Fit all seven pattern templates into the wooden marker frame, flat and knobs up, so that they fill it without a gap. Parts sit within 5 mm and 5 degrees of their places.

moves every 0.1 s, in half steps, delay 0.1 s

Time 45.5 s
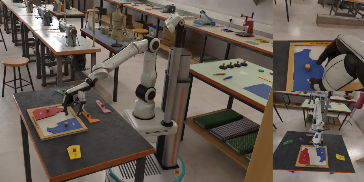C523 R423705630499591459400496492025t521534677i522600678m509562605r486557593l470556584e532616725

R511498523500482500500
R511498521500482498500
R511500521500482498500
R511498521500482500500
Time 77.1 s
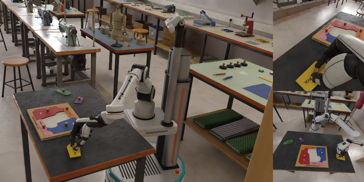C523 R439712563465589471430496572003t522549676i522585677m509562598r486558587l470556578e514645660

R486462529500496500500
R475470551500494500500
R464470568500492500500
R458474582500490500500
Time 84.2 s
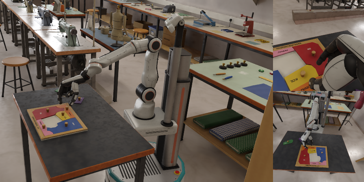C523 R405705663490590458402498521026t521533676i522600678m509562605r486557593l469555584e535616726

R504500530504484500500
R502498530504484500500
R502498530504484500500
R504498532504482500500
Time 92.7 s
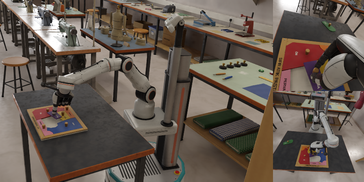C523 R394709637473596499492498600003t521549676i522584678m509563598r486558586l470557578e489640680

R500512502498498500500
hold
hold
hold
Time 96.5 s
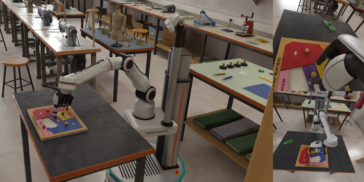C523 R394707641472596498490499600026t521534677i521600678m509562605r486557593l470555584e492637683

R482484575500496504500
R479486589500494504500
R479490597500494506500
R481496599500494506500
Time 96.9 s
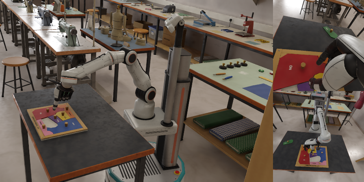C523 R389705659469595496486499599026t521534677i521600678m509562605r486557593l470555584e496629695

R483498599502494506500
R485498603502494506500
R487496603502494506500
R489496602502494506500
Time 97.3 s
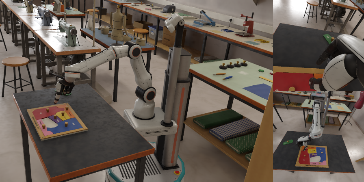C523 R386705680465594494480499598026t521534677i521600678m509562605r486557593l470555584e503623706

R491498602502496506500
R493498602502496506500
R495498604502494506500
R497496602500494506500
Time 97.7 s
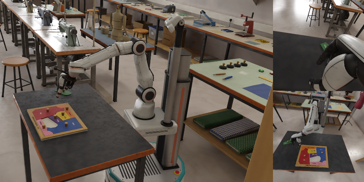C523 R383705702462592492475498597026t521534677i521600678m509562605r486557593l470555584e511619715

R499496602500496506500
R501498602502496506500
R505500602502496506500
R505504594502496506500
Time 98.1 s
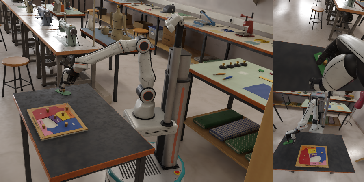C523 R383706724459590489471498596026t521534677i521600678m509562605r486557593l470555584e519617722

R506508584502496504500
R507512566502498504500
R506514546502500504500
R503512528502500502500
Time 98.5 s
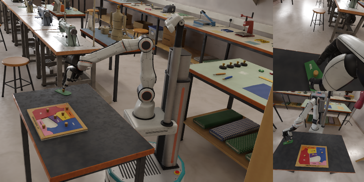C523 R384708738456589488468497595026t521534677i521600678m509562605r486557593l470555584e523617724

R501506512
hold
hold
hold
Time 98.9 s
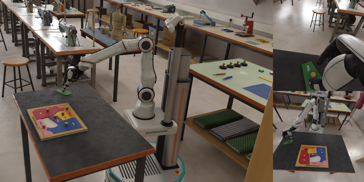C523 R385709740456589489468497595026t521534677i521600678m509562605r486557593l470555584e522617724

R494514500t500503500i500497500
R490528497t500504499i500496499m500500499r500501499l501500499
R494532498t500502500i500498500m499500500r500501500l501500500
R500526500t500506500i500494500
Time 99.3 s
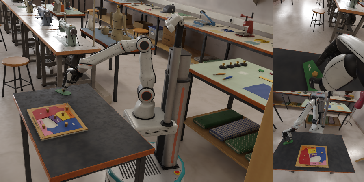C523 R383714739457589489468497595021t521537676i522597678m509562605r486557593l470555584e519617723

R502518500t500510500i500490500m500500501
R502512500t500511500i501488500
Rt500510500i501489500
Rt500500499i500498500m500500499
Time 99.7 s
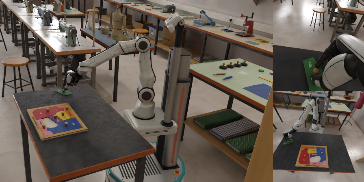C523 R383717739456589489468496595004t522548677i523585678m509562606r486557593l470555584e518617723

Rt500501499i500497499m500500496r499500497l500501497
Rt500504499i500496499m500499495r499500496l500500496
Rm500500495r500500496l500500496
Rm500500496r500501496l500501497
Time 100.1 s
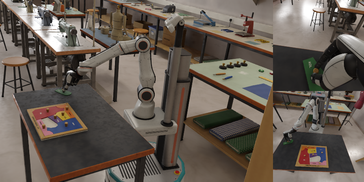C523 R383717739456589489468496595003t521548676i522584678m509562601r486557590l470556581e518617723

R500500500m500500497
Rm500500498r500501498l501501498
Rm500500498
hold
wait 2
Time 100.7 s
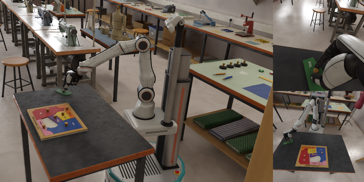C523 R383717739456589489468496595003t521548676i522584678m509562597r486558587l470557578e518617723

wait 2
R502494500
R502484500
R500466500
R500456498
R499456482
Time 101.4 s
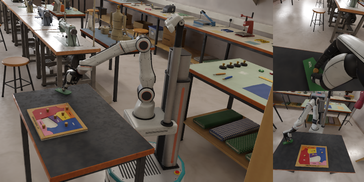C523 R383712739456589489468496595003t521548676i522584678m509562597r486558587l470557578e520617723

R496466460500502500500
R493470436500506500500
R490472415500508500500
R491484403500508500500
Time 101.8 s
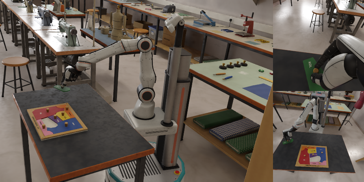C523 R382705729456589490472496596003t521548676i522584678m509562597r486558587l470557578e519617722

R493496400500508500500
R495502398500508500500
R497500398498508500500
R499500398498506500500
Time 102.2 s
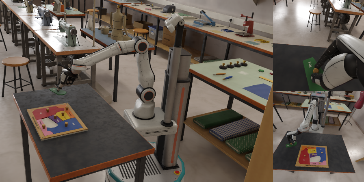C523 R380704707455589494478495598003t521548676i522584678m509562597r486558587l470557578e511619715

R503500400498506500500
R505500398498508500500
R505500400498508500500
R507502400500506500500
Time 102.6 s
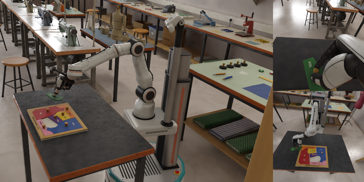C523 R381703685454589497485496599003t521548676i522584678m509562597r486558587l470557578e503623706

R511500398500506500500
R513500399498508500500
R515500403498508500500
R515500403498508500500
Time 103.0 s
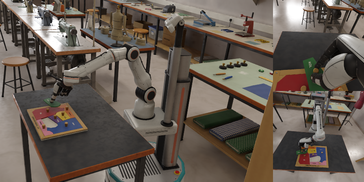C523 R383704663454589500491495600003t521548676i522584678m509562597r486558587l470557578e496629694

R517500401498508500500
R519500401498508500500
R521500407498508500500
R518502417498506502500
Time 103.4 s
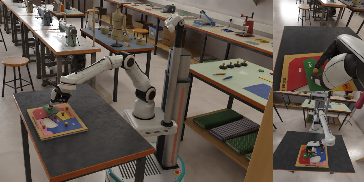C523 R387704641455589503498495600003t521548676i522584678m509562597r486558587l470557578e490640680

R516506429500504502500
R511512450500504500500
R508518468
R503524486
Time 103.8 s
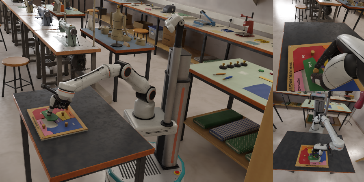C523 R390706627455589506503495600003t521548676i522584678m509562597r486558587l470557578e487650670

R502528496
R500518502
R500504502498500500500
hold
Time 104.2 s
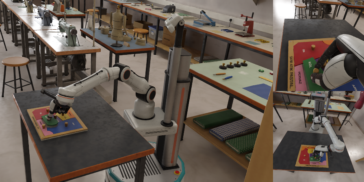C523 R390711626455589505502495600003t521548676i522584678m509562597r486558587l470557578e487650670

R502496504
hold
R500498502
R500504498500500502500
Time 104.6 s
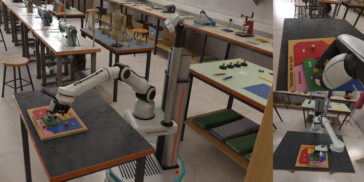C523 R390710626455589505503496600003t521548676i522584678m509562597r486558587l470557578e487650670

R500508496498502502500
R502510498
R500508502
R500506502
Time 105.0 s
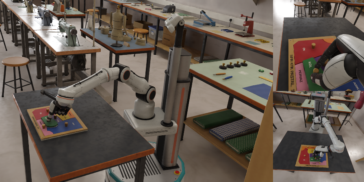C523 R390713625454589505504497600003t521548676i522584678m509562597r486558587l470557578e487651669

R502504502
R502502502
R502500502
R502502502
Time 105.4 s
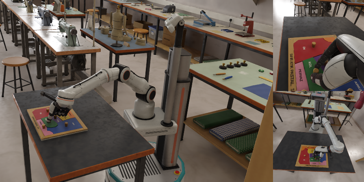C523 R390714625454589505504497600003t521548676i522584678m509562597r486558587l470557578e487651669

hold
hold
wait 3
R502496504
hold
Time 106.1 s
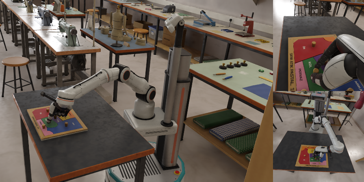C523 R390714625454589505504497600003t521548676i522584678m509562597r486558587l470557578e487651669

hold
hold
R500496504t500502500i500498500
R500494504t501500500i500499500
Rt500499500i500501500
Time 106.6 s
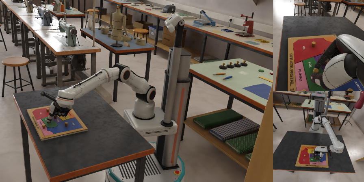C523 R390714626454589505504497600004t521548677i522584679m509562597r486558587l470557578e487651669

Rt500498500i500502500
Rt500498500i500503500
Rt500497500i499503500
Rt500492500i499509500m500500503r500500503l500499502
